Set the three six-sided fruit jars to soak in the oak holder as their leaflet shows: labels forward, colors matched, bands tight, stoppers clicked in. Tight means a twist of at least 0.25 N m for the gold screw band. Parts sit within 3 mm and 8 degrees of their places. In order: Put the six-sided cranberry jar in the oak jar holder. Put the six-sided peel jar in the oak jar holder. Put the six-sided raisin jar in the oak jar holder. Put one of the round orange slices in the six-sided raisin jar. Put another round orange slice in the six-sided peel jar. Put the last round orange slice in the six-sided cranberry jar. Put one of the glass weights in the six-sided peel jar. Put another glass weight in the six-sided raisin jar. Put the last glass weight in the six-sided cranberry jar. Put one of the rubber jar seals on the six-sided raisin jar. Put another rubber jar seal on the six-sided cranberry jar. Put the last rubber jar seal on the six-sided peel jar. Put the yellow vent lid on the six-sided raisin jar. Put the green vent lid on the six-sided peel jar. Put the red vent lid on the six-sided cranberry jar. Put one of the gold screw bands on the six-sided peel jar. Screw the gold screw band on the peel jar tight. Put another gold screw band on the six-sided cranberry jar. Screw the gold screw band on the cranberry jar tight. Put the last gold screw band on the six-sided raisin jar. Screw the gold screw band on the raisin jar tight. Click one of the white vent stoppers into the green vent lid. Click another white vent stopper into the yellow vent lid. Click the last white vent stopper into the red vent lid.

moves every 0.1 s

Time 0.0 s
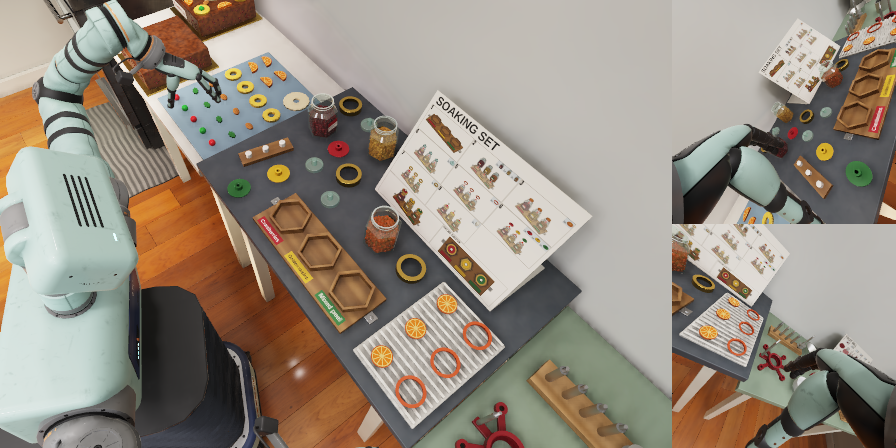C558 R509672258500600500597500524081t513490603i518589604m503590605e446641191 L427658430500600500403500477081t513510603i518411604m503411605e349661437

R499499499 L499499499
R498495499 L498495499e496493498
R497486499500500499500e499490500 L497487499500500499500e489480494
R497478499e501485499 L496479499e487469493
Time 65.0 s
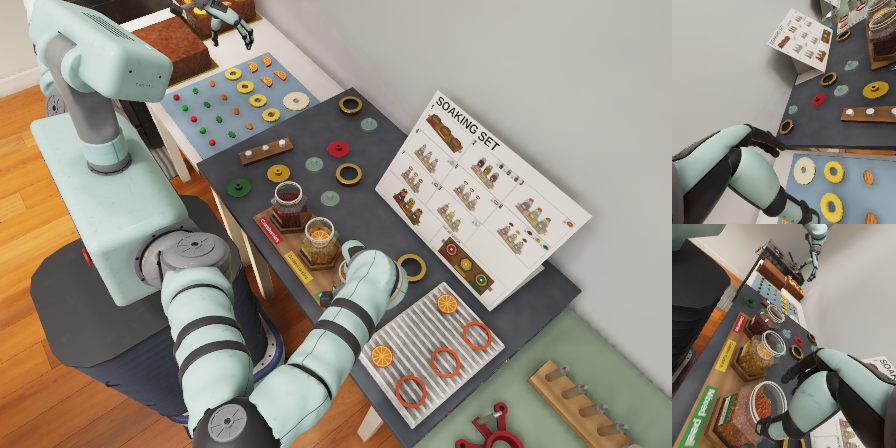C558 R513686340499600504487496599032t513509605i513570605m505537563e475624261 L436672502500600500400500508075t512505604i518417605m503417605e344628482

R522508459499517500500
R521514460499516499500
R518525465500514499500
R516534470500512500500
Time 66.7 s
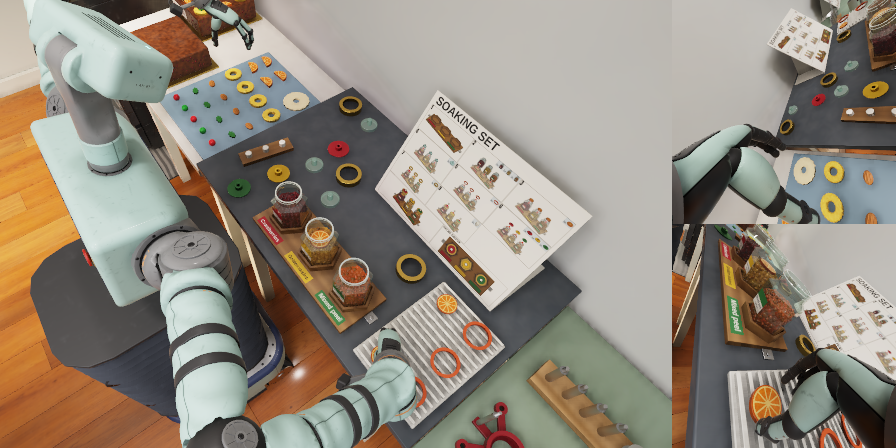C558 R529715311501600505521495598032t513509605i513570605m505537563e473630258 L436672502500600500400500508075t512505604i518417605m503417605e344628482

R500508499502491500500
R500508499501497500500
R499506500
R499503499
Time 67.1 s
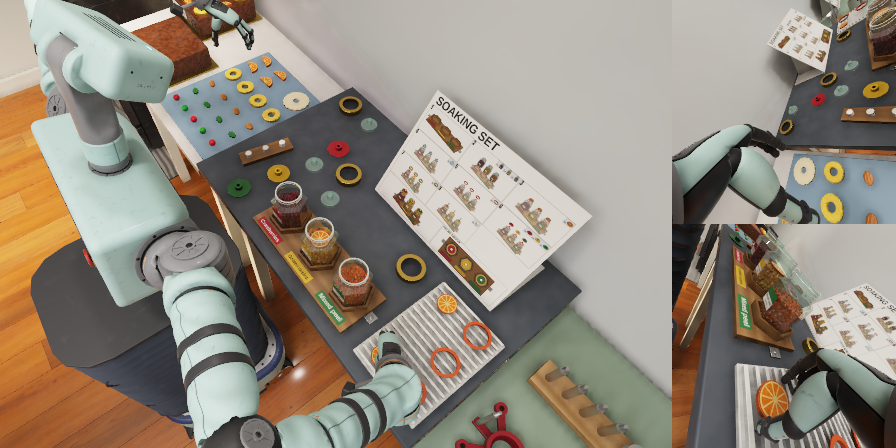C558 R529719311501600506515494599032t513509605i513570605m505537563e477632259 L436672502500600500400500508075t512505604i518417605m503417605e344628482

hold
R499500500
Rt500502500i500497500
Rt500505500i500495500
hold
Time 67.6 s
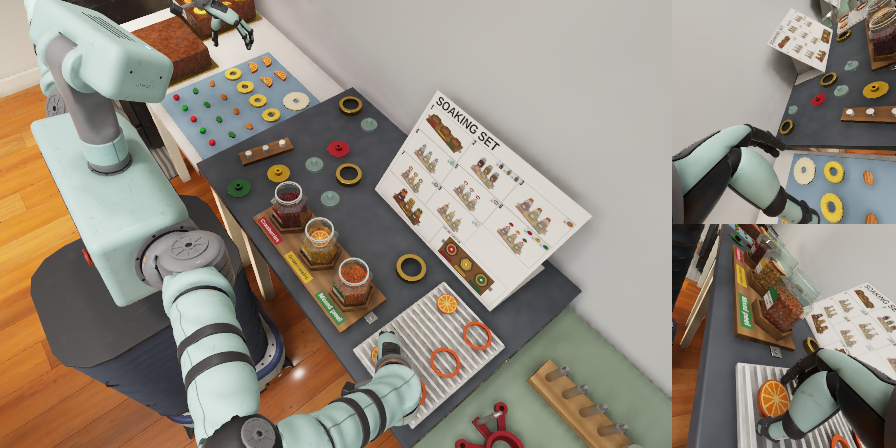C558 R529719311501600506515494599030t513509605i512568605m505537563e477632259 L436672502500600500400500508075t512505604i518417605m503417605e344628482

Ri500496500
Rt500505500
Rt500500499i500499500
Rt501504500i501496500m500500499
Rt501506499i501494499m500500497
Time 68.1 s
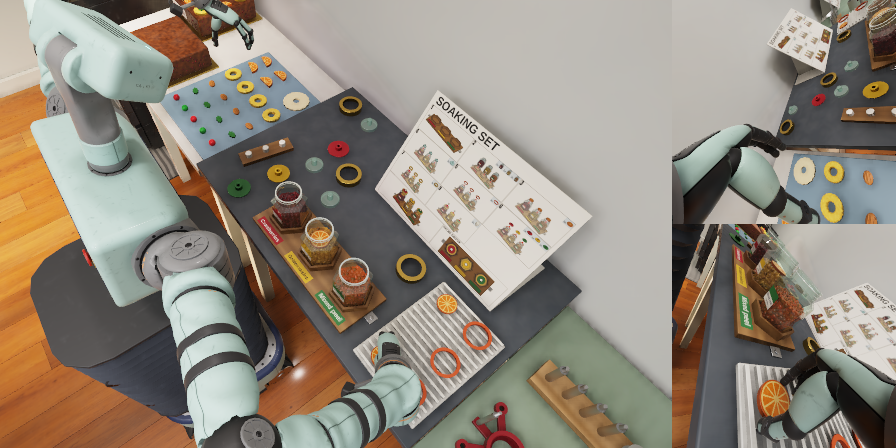C558 R529719311501600506515494599029t513509604i512566605m505537563e477632259 L436672502500600500400500508075t512505604i518417605m503417605e344628482

Rt500507500
Rm500500497
Rm500500497
hold
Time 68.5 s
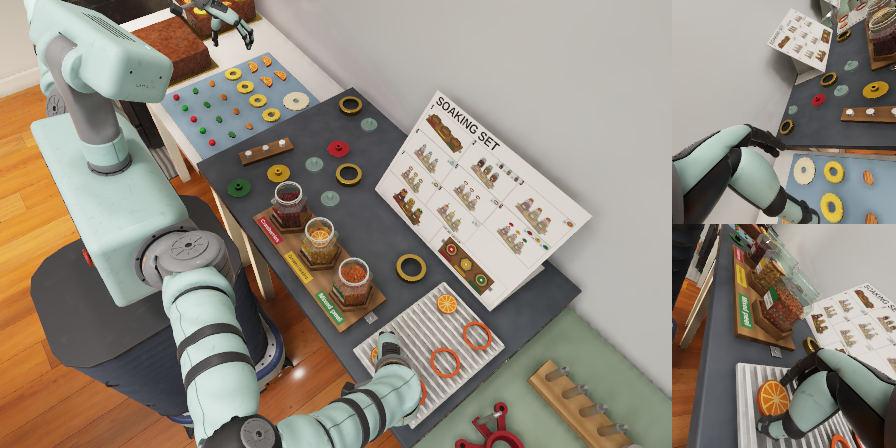C558 R529719311501600506515494599028t513510605i513564605m505537558e477632259 L436672502500600500400500508075t512505604i518417605m503417605e344628482

Rm500500497
R499498500
R499495500
R499490500
R499483500
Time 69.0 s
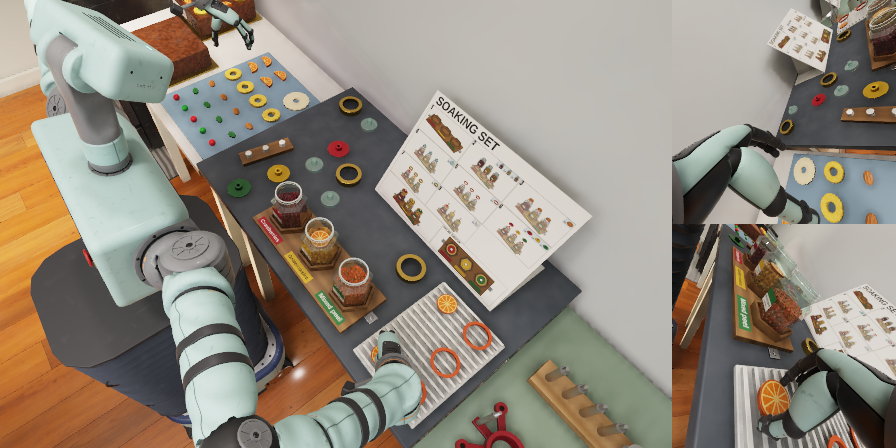C558 R529717311501600506515494599027t513511605i513565605m505537556e476632259 L436672502500600500400500508075t512505604i518417605m503417605e344628482

R498476502
R495471509500498500500
R492468516500496500500
R490464523500495500500
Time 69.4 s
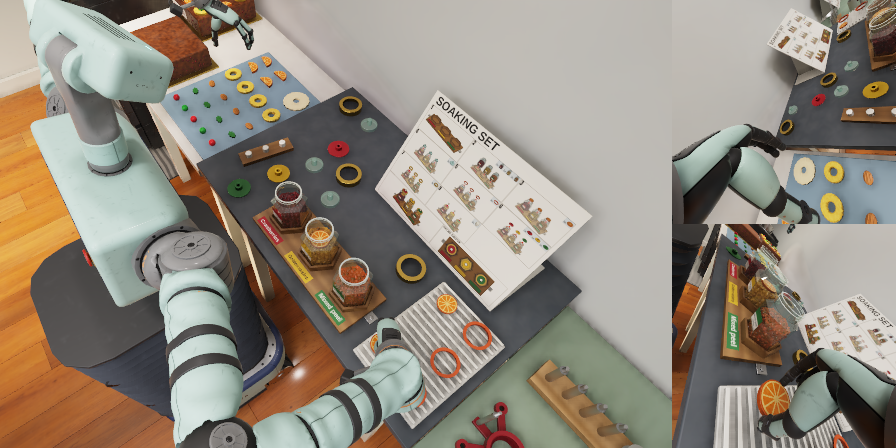C558 R528706315501600506512494599027t513511605i513565605m505537556e471629258 L436672502500600500400500508075t512505604i518417605m503417605e344628482

R487461528501494500500
R486460532501494500500
R485464535501493500500
R483476539501492501500
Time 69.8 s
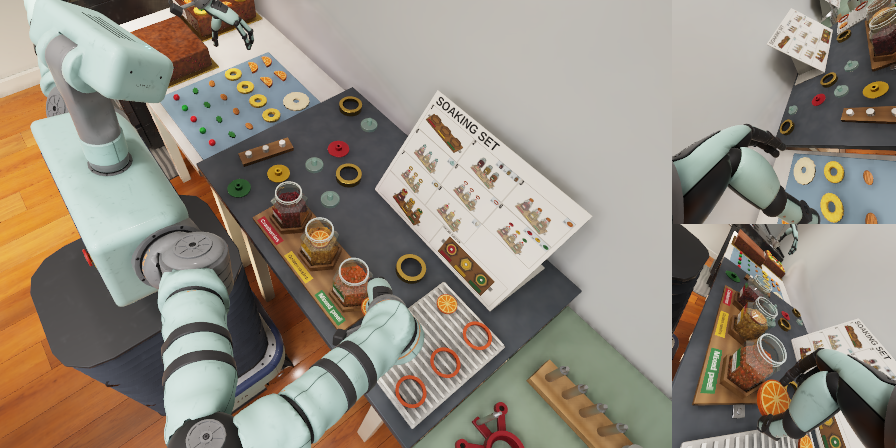C558 R522689329501600506503494600027t513511605i513565605m505537556e470626258 L436672502500600500400500508075t512505604i518417605m503417605e344628482

R482488541501491501500
R484495536501492500500t501506500i500495500
R487499529501494500500
R491503518501496500500
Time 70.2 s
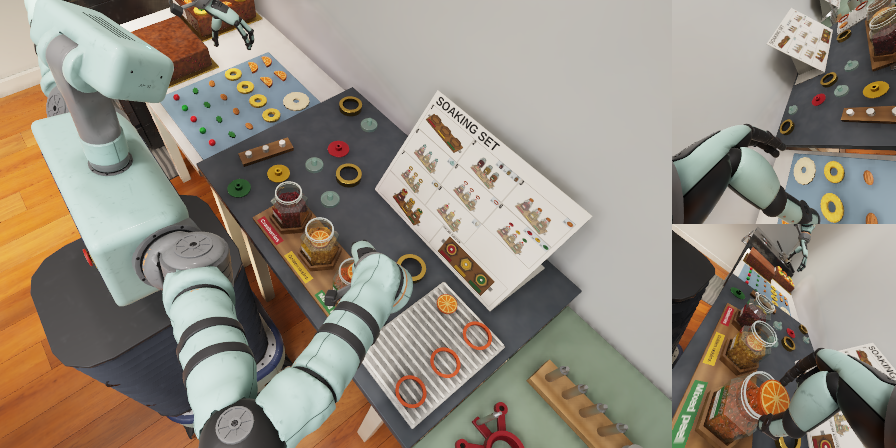C558 R515687345500600506492494600026t513512605i513565605m505537556e479626262 L436672502500600500400500508075t512505604i518417605m503417605e344628482

R494505509
R497503503t500504499
Ri500496499
Rm500500501
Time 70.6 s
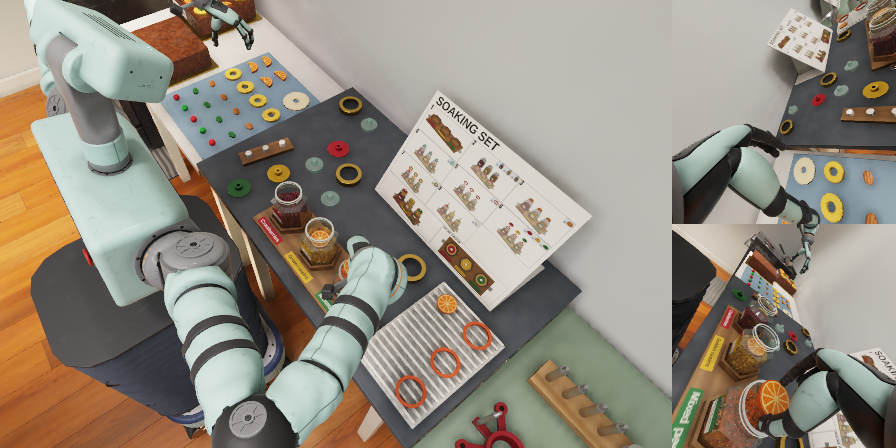C558 R514688347500600506490494599027t513511605i513565605m505537556e481627263 L436672502500600500400500508075t512505604i518417605m503417605e344628482

Ri500496500
hold
R499501500
R499502499
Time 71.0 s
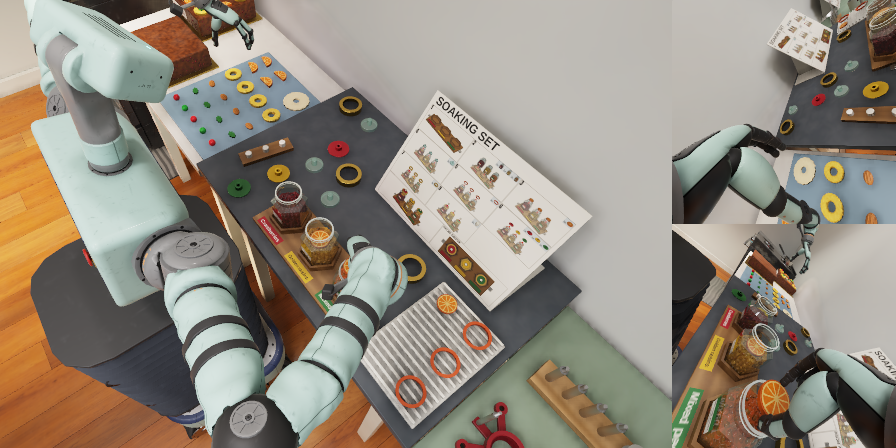C558 R514689347500600506490494599027t513512604i512565606m505537557e481627263 L436672502500600500400500508075t512505604i518417605m503417605e344628482

R499504499
R499505499
R499503499
R500501499t500503500i500497500
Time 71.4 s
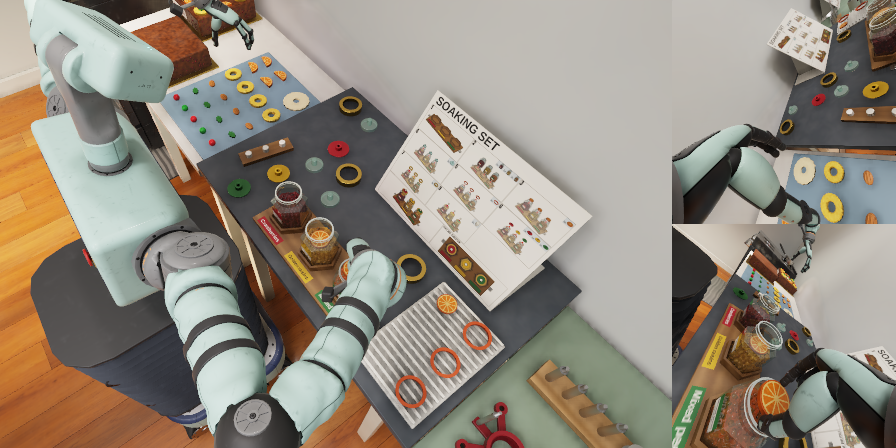C558 R514691347500600506490494599027t513512604i512565606m505537557e482627263 L436672502500600500400500508075t512505604i518417605m503417605e344628482

Rt500501500i500499500
Rt500499500i500501500
Rt500499500i500501500
Rt500498500i500502500
Rt500497500i500503500
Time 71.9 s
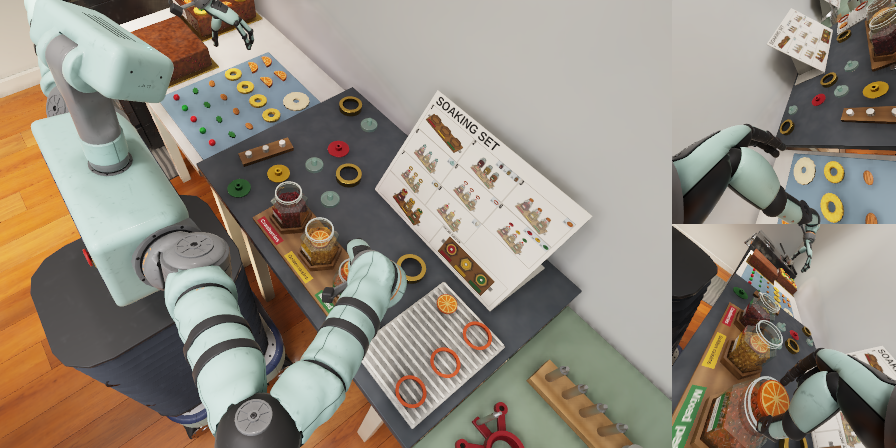C558 R514691347500600506490494599030t513510604i512567606m505537557e482627263 L436672502500600500400500508075t512505604i518417605m503417605e344628482

Rt500495500i500506500m500500501
Rt500497500i500504500m500500503
Rt500499500i501502500m500500504
Rm500500504
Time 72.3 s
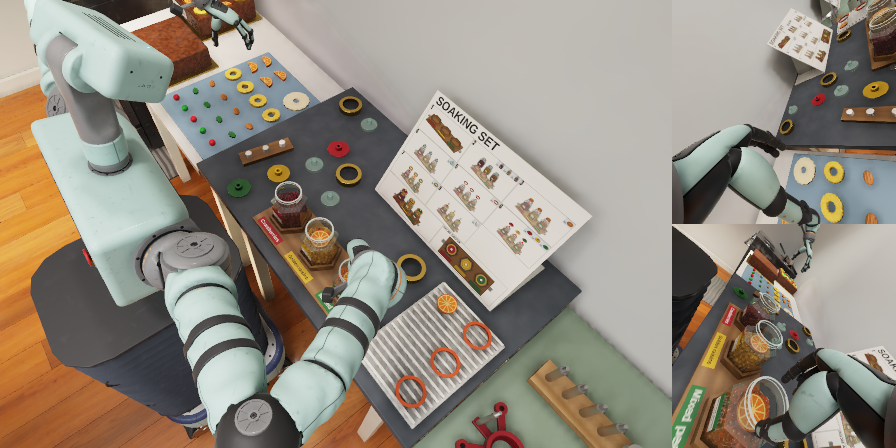C558 R514691347500600506490494599035t513507604i512571606m505537560e482627263 L436672502500600500400500508075t512505604i518417605m503417605e344628482

hold
hold
R499494500m500500501
R499488499t500502500i500499499
R502480499t500504500i500498500
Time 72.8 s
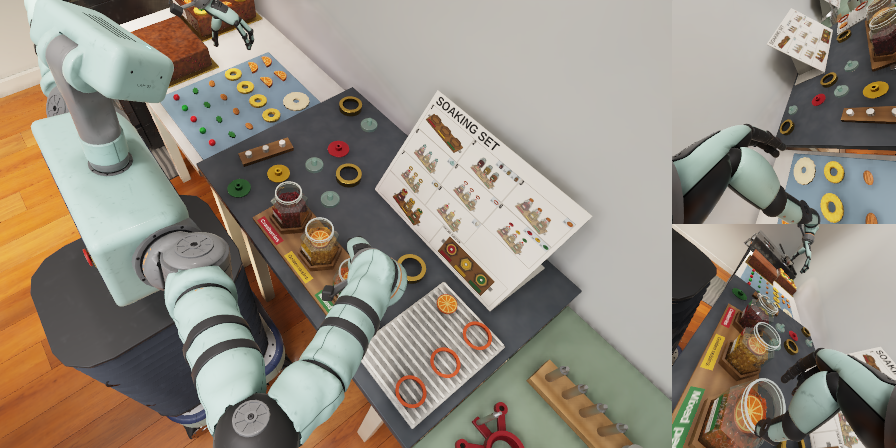C558 R514689347500600506490494599034t513507604i513571606m505537562e481627263 L436672502500600500400500508075t512505604i518417605m503417605e344628482

R508478498499501500500t500507500i500496500m500500498
R523491496499504500500t500501500i499500500m500500501
R536507495500506500500t500498500i500501500m500500501
R543518494500507500500t500497500m500500501
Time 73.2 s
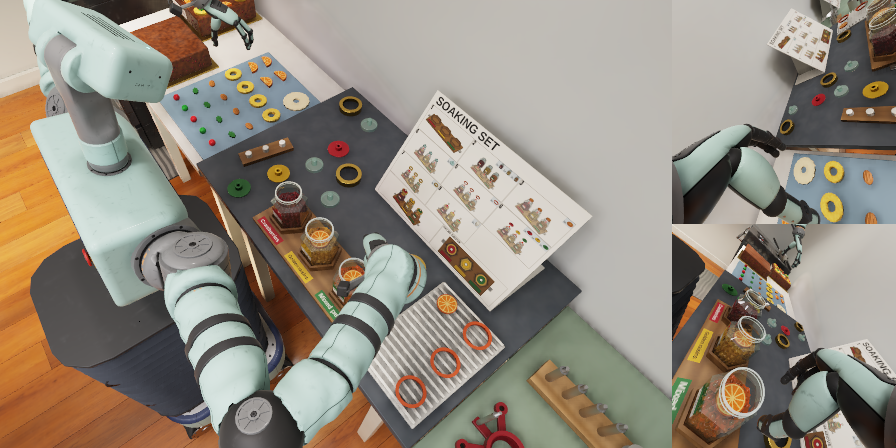C558 R524686346500600506495494600030t513510604i512569605m505536562e484627264 L435672502500600500400500508075t512505604i518417605m503417605e344628482

R544523493499508500500
R543524493499508499500
R542524493499508499500
R542524493499508499500
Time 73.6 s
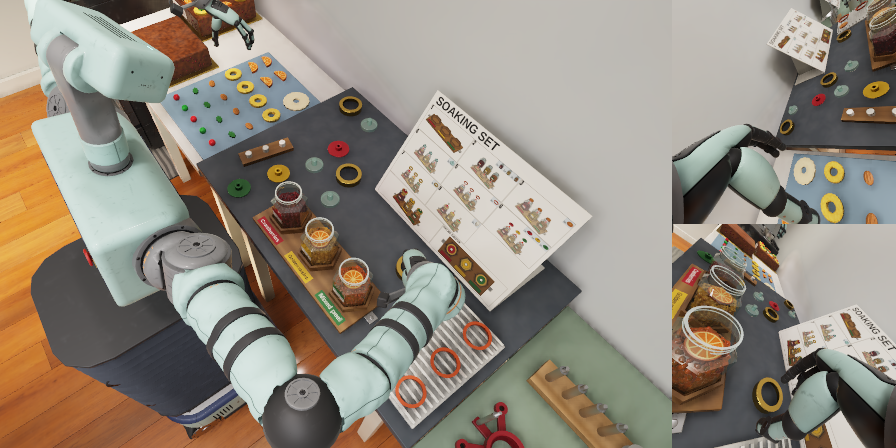C558 R543696343499600505507495600032t513509604i513570606m505537563e494631270 L436672502500600500400500508075t512505604i518417605m503417605e344628482

R542525493499508499500
R540524494499507499500
R536522495499506499500
R529520495500506498500e517510516
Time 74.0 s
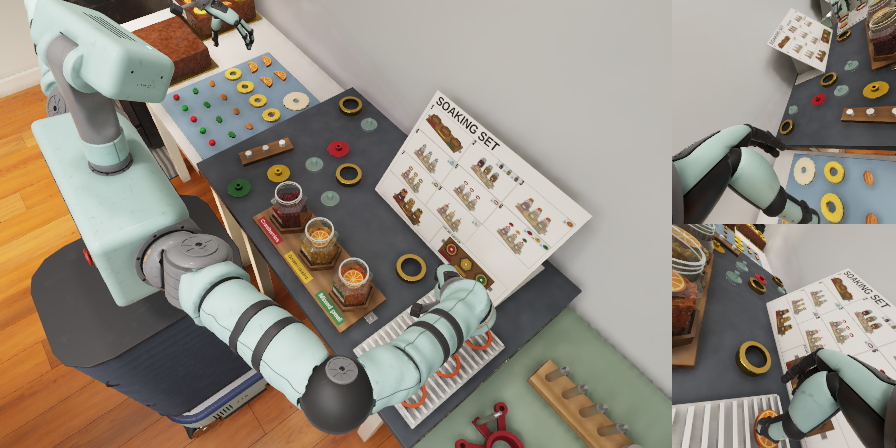C558 R561707341499600504517496599032t513509604i513570606m505537563e504637277 L436672502500600500400500508075t512505604i518417605m503417605e344628482

R521517496500505498500
R513513497
R506510498499501499500
R502505499
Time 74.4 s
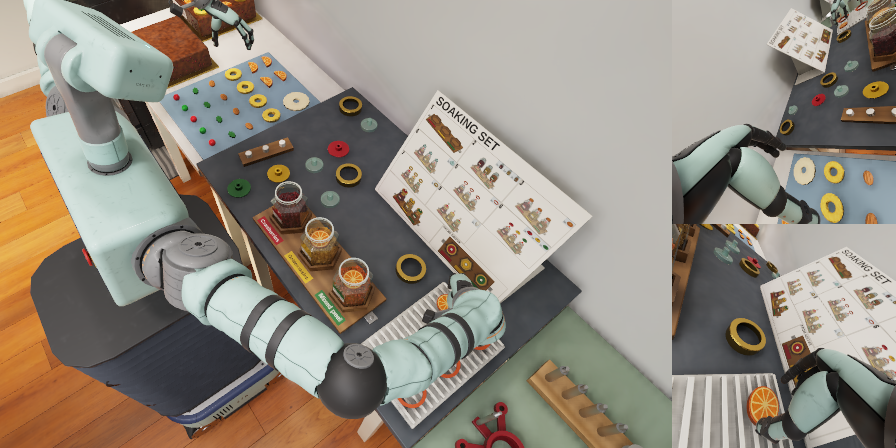C558 R567714340500600504521496598032t513509604i513570606m505537563e508640281 L436672502500600500400500508075t512505604i518417605m503417605e344628482

hold
hold
hold
R499502500502500500500
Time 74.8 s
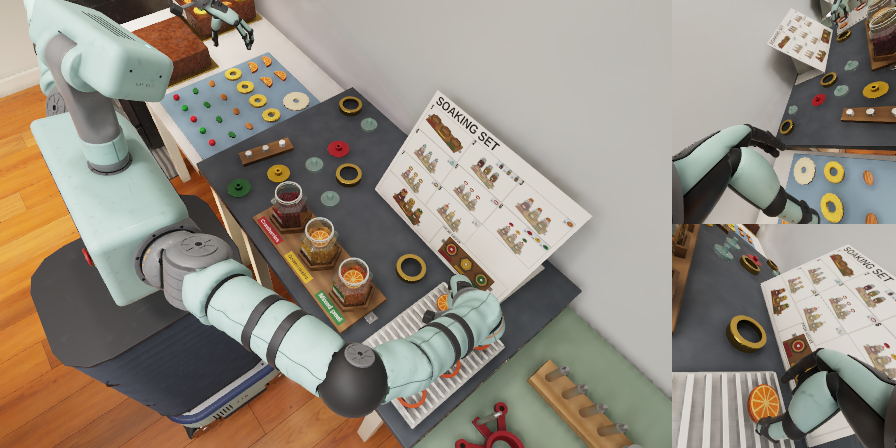C558 R568714340501600504521496598032t513509604i513570606m505537563e508640281 L436672502500600500400500508075t512505604i518417605m503417605e344628482

R499506500503500499500
R499508500e502508500
R499508500e502510500
R499506500
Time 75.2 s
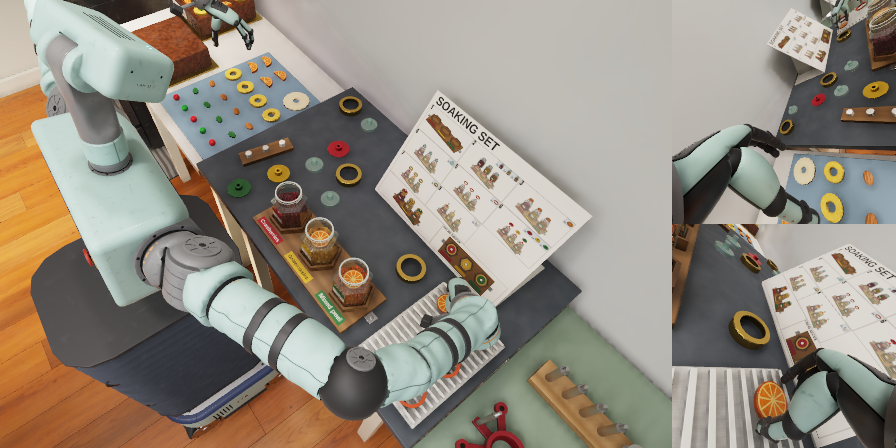C558 R568718340502600506521494598032t513509604i513570606m505537563e508643281 L436672502500600500400500508075t512505604i518417605m503417605e344628482

R499503500
R499500500
R498500499
hold
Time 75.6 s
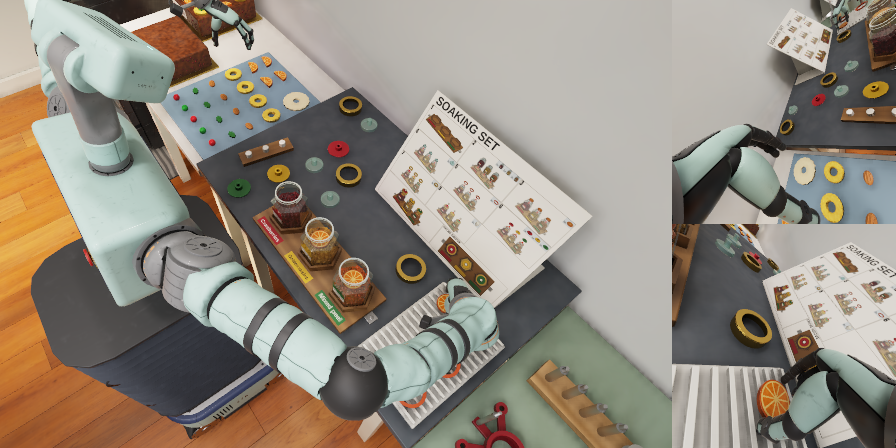C558 R568719340502600506521494598032t512509604i513570606m505537563e509644281 L436672502500600500400500508075t512505604i518417605m503417605e344628482

Rt500506500i500496500
hold
Ri500496500
Rt500501500i500499500
Rt500505500i500495500m500500498
Rm500500497
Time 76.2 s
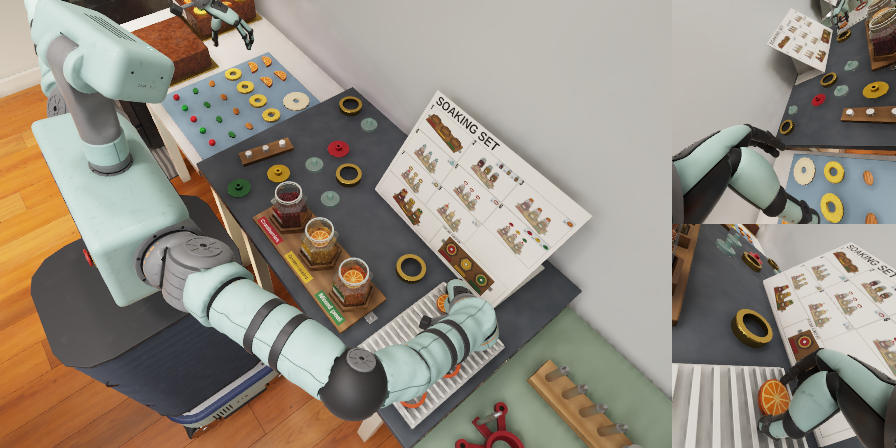C558 R567719340502600506521494598028t512511605i513567606m505537562e509644281 L436672502500600500400500508075t512505604i518417605m503417605e344628482

Rt500507499i500495499
Rt501507499i501495499m500500497
Rt501508499i501495499m500500497
Rt500507500
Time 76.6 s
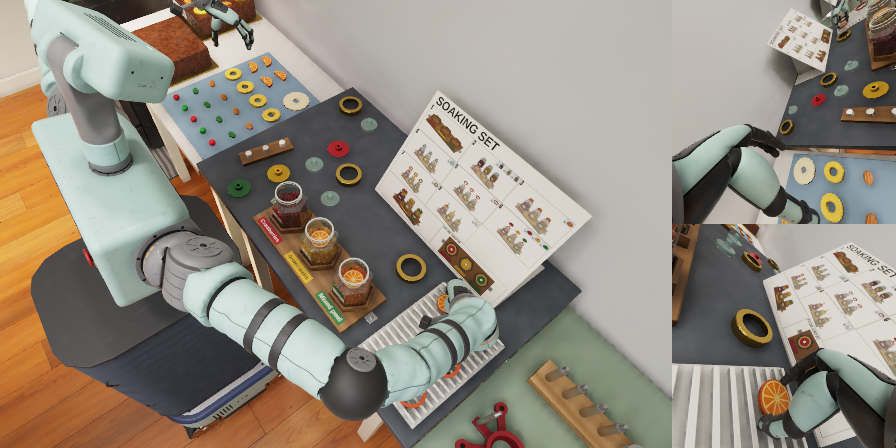C558 R567719340502600506521494598027t513512604i513566605m505537558e509644281 L436672502500600500400500508075t512505604i518417605m503417605e344628482

Rm500500498
R499496500e501504499
R500492500e499502498
R499487500e499499498
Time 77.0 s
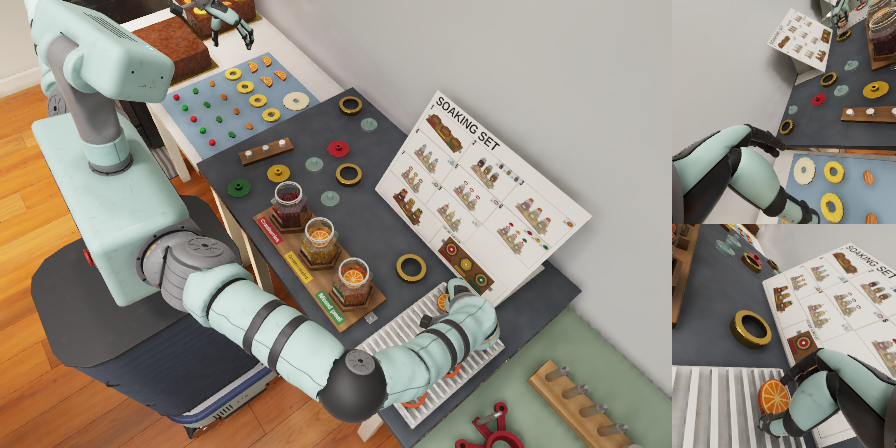C558 R568718340502600506521494598026t512513605i513566605m505537556e508644280 L436672502500600500400500508075t512505604i518417605m503417605e344628482

R497479501500499500500e497495497
R489477505500497500500
R479478512500495500500
R470478518501492500500
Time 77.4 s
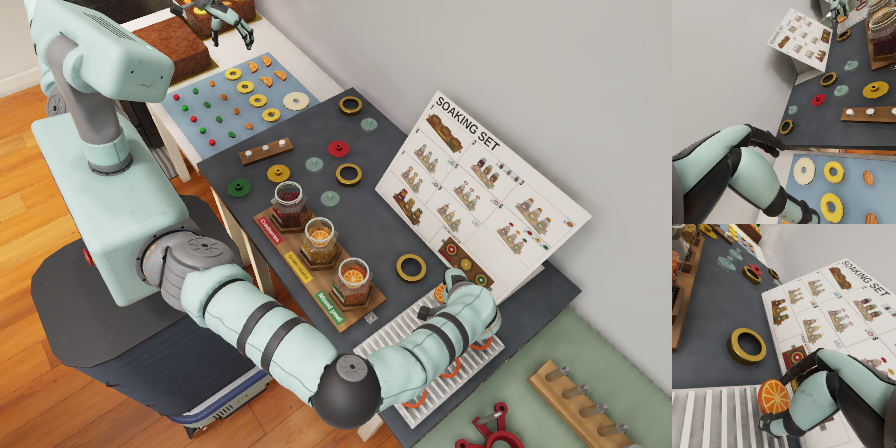C558 R563709343502600506517494598026t512513605i513566605m505537556e505640278 L436672502500600500400500508075t512505604i518417605m503417605e344628482

R463480523501490500500
R458481525500489501500
R456481526500489501500
R456481527500488501500
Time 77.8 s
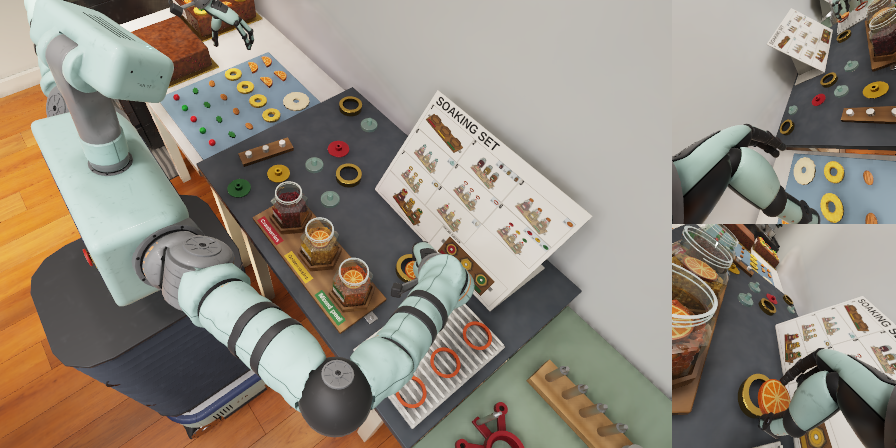C558 R546701354501600506501494600026t512513605i513566605m505537556e502636276 L436672502500600500400500508075t512505604i518417605m503417605e344628482

R456480527500488501500
R456480527500488501500
R456481527501488501500
R455481527501488501500
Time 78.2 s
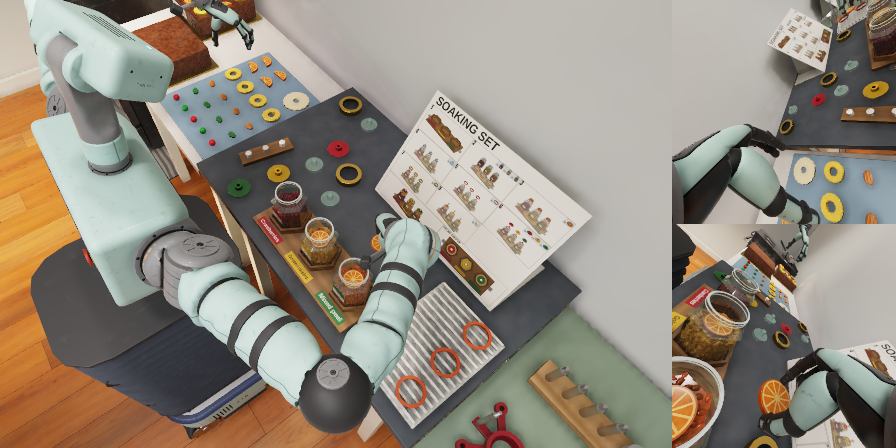C558 R527693366500600506484494599026t512513605i513566605m505537556e503635277 L436672502500600500400500508075t512505604i518417605m503417605e344628482

R455481527500488500500
R455485528500488500500e514500517
R454490528501488501500e516501521
R453493528501488501500
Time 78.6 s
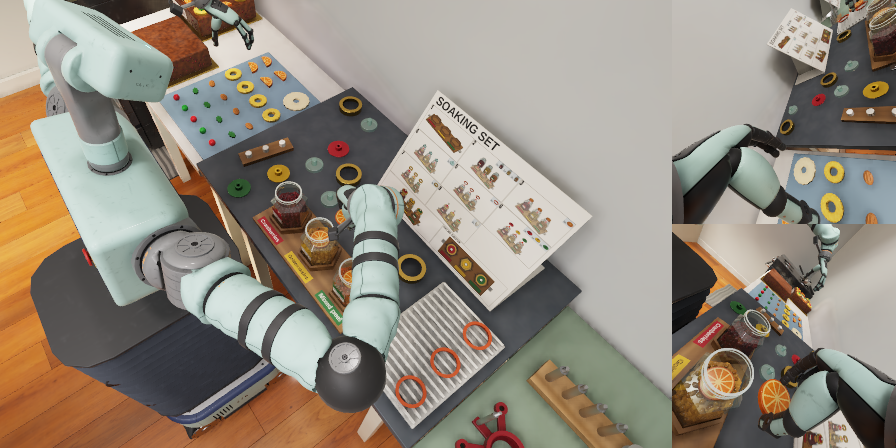C558 R507687378499600506466494594026t512513605i513566605m505537556e508634283 L436672502500600500400500508075t512505604i518417605m503417605e344628482

R453496528500488501500
R455496528500488501500
R456496527501488501500
R460497523501490500500t502506499m500500499
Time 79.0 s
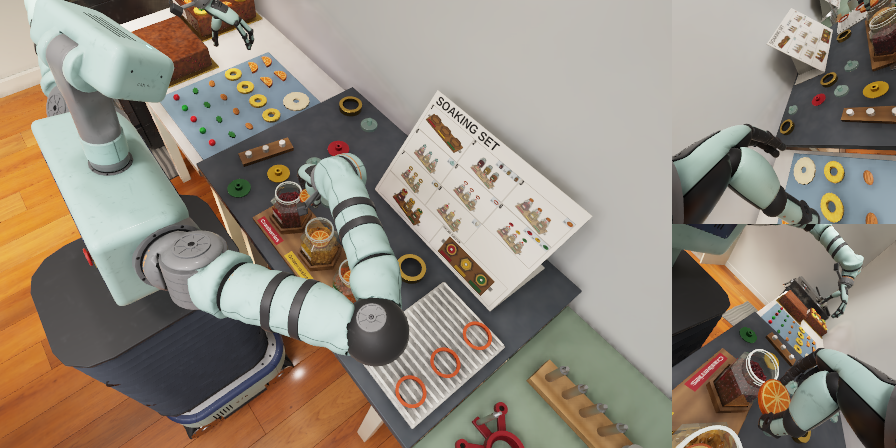C558 R488686391497600505450495586026t512513605i513566605m505537556e517637298 L436672502500600500400500508075t512505604i518417605m503417605e344628482

R468499519501492500500
R477503513501494501500
R486506507501496501500e504502517
R493505502e502502508
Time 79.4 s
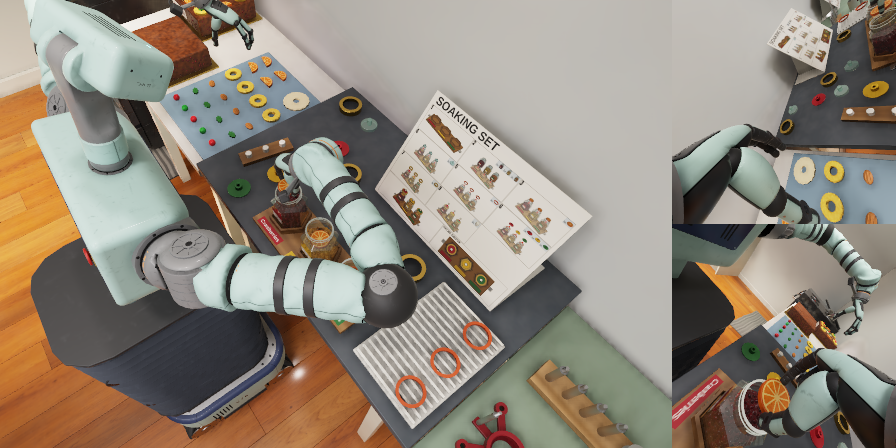C558 R477688397497600505442494581025t514513605i513566605m505537556e521638310 L436672502500600500400500508075t512505604i518417605m503417605e344628482

Rt499505499i500494500
R499500499500500500500
hold
hold
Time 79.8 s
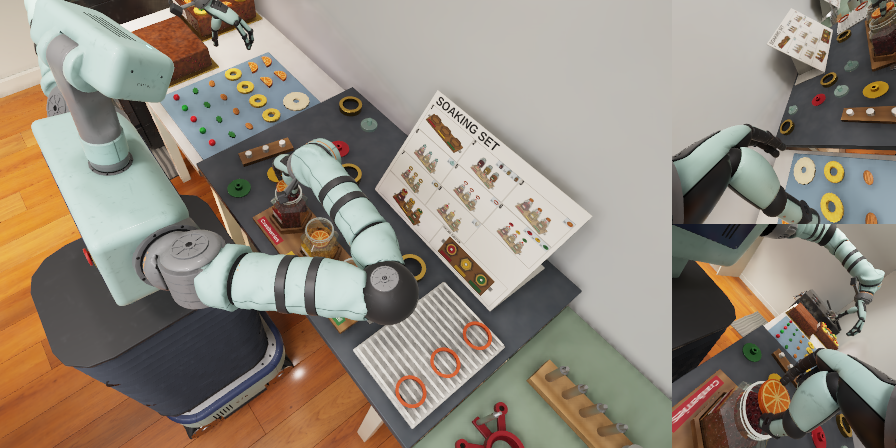C558 R477689397497600505442494581026t513513604i513566605m505537556e521639311 L436672502500600500400500508075t512505604i518417605m503417605e344628482

R501500497
R502502496
R501503497
R500504498
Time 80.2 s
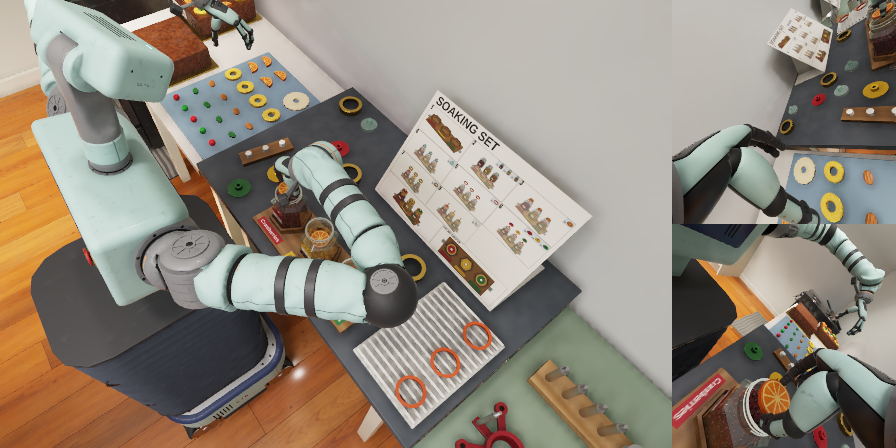C558 R477690397497600505442494581026t513513604i513566605m505537556e521639310 L436672502500600500400500508075t512505604i518417605m503417605e344628482

R500503499
R500502499t500504500i500496500
Rt500501500i500499500
Rt500499500i500501500
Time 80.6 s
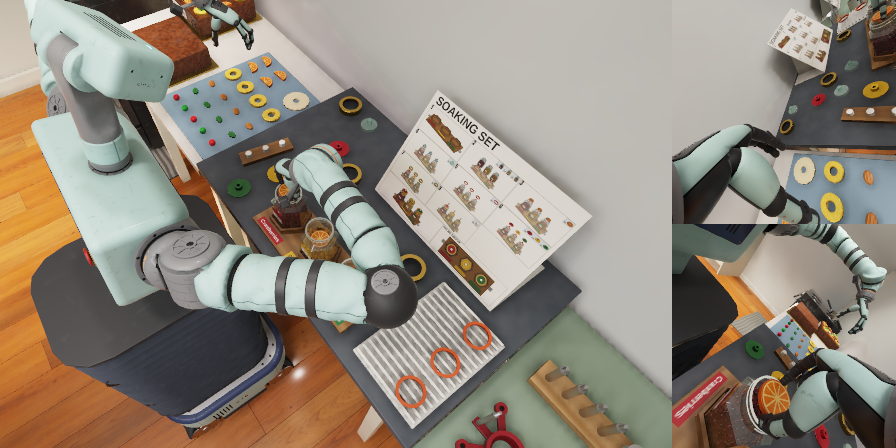C558 R477691397497600505442494581027t513512604i513567606m505537556e521640310 L436672502500600500400500508075t512505604i518417605m503417605e344628482

Rt500499500i500501500
Rt500498500i500502500
Rt500497500i500502500
Rt500496500i500504500
Rm500500502
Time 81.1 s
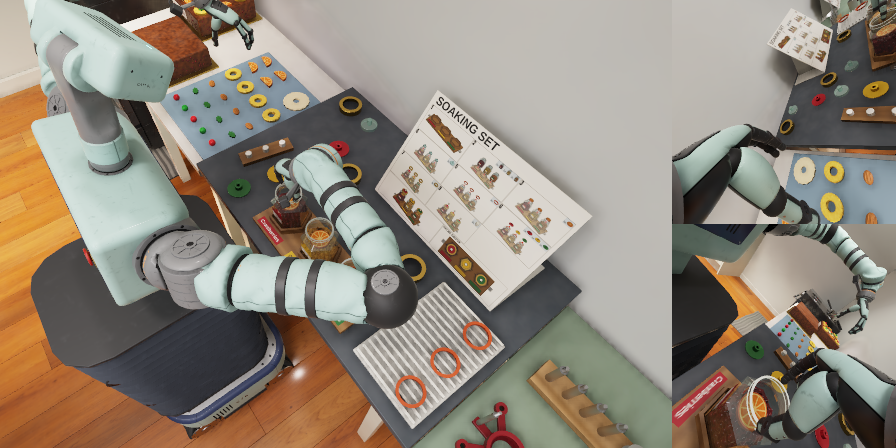C558 R477691397497600505442494581032t512509604i513570606m505537556e521640310 L436672502500600500400500508075t512505604i518417605m503417605e344628482

Rm500500504
Rm500500505
Rm500500504
Rm500500503
hold
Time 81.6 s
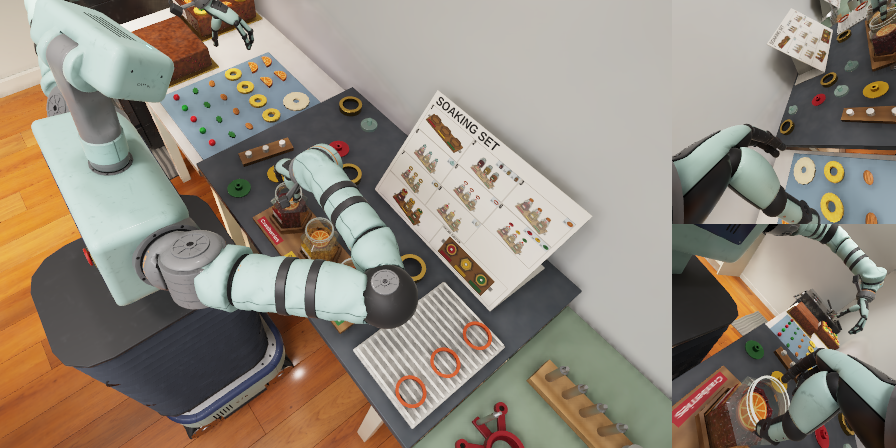C558 R477691397497600505442494581034t512507604i513572606m505536561e521640310 L436672502500600500400500508075t512505604i518417605m503417605e344628482

hold
R499493499m500500501
R500487499t500503500i500498500
R503481502t500509500i500493500
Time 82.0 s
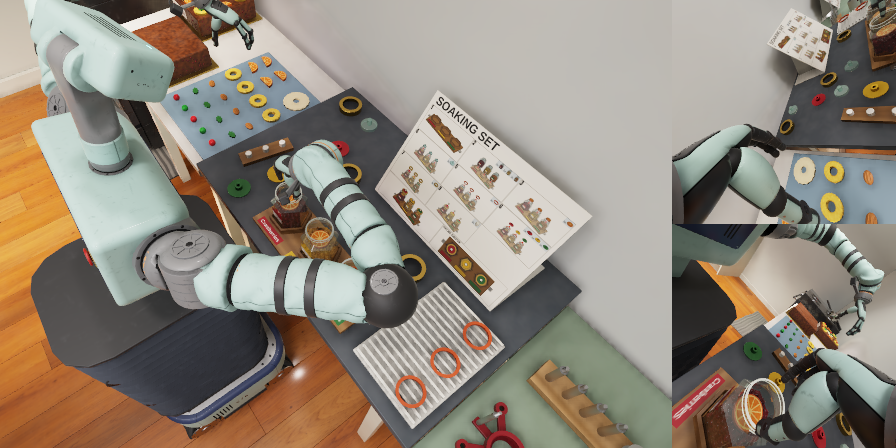C558 R478688397497600505442494581032t512508604i513571606m505536562e521639309 L436672502500600500400500508075t512505604i518417605m503417605e344628482

R509478506499499500500t500512500i500489500
R520492513499496499500t500511500i500489500
R530510521499494498500t500503500i500497500m500500499
R533525523498495498500t501505499i501494499m500500498
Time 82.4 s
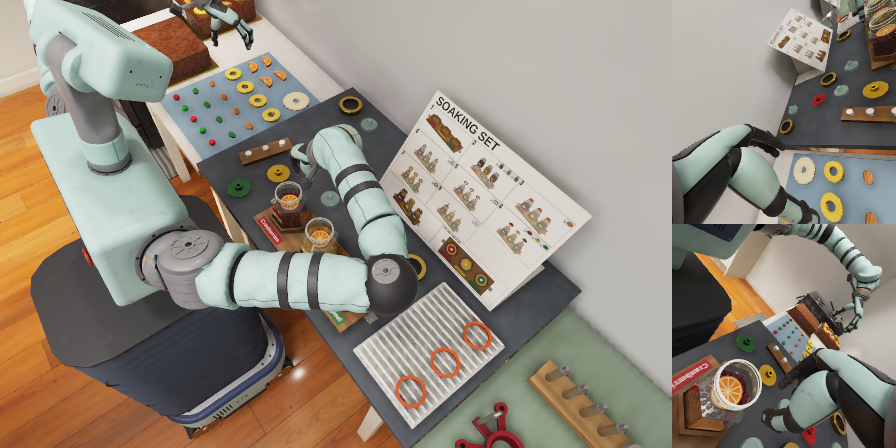C558 R488688404498600503437497577017t513519604i513561606m505536562e522640314 L436672502500600500400500508075t512505604i518417605m503417605e344628482

R530533520498495498500t500502500i500498500m499500500
R525537516499496498500i500495499m500500501
R521537514500497498500t500499500i499500500e502522518
R516532510500497498500t500500501
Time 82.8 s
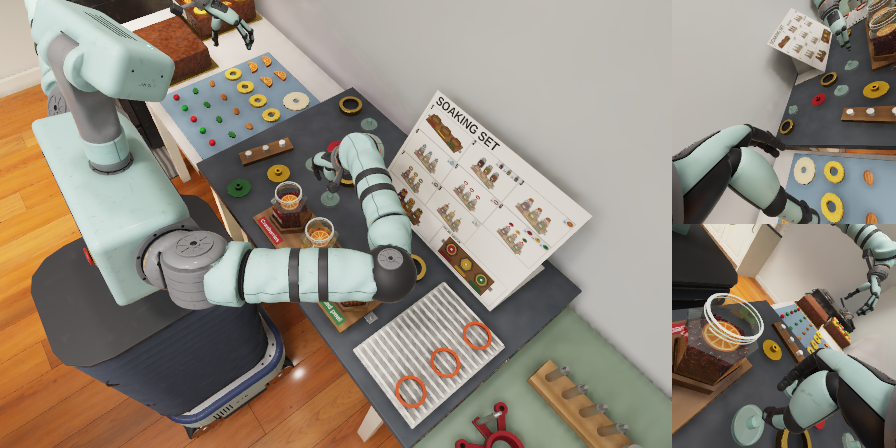C558 R499704412499600500432499573014t513520604i513558605m505536562e524650323 L436672502500600500400500508075t512505604i518417605m503417605e343628482

R511526507i500501500
R507519504500499499500
R503512502
R501505500t500500499
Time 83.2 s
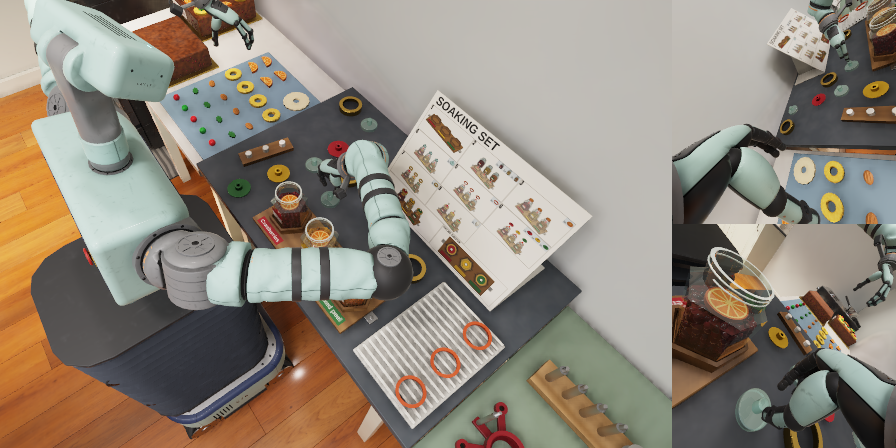C558 R501712414500600500431500572014t513521605i513558605m505536562e524656327 L436672502500600500400500508075t512505604i518417605m503417605e343628482

hold
hold
hold
R500503498
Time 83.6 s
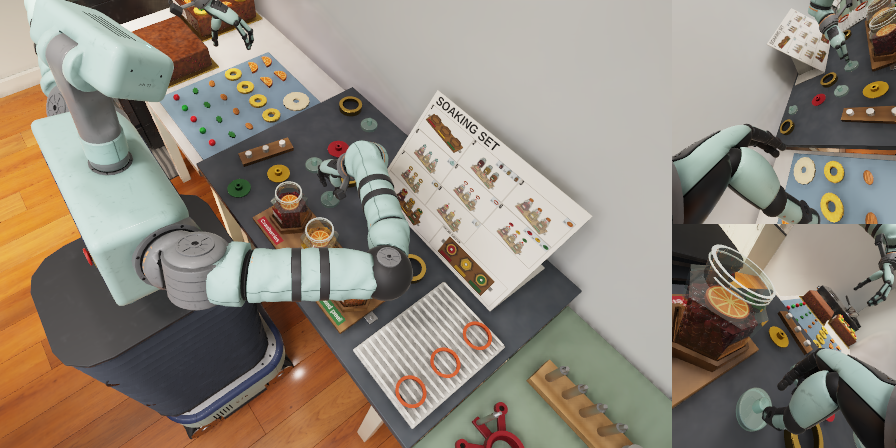C558 R501712414500600500431500572014t513521604i513558605m505536562e524656327 L436672502500600500400500508075t512505604i518417605m503417605e343628482

R500508497
R500509498
R500508498
R500506498
